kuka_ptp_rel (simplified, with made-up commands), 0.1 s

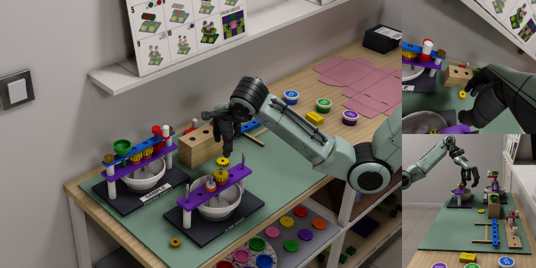R joints -21 19 107 -38 -108 55, 614 83 159, 2 -1 -100, 63 -78 2, 47, tips 19 23 149, 31 89 150, 8 89 150, -13 48 80. Torso joints 724. Base. Camera 115 1134 1000, 39 -72 -57, -87 -49 3

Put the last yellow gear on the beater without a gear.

PTP_REL {A1 0.97, A2 0.77, A3 -2.26, A4 -0.42, A5 -0.41, A6 3.02}
GRIP(47.2)
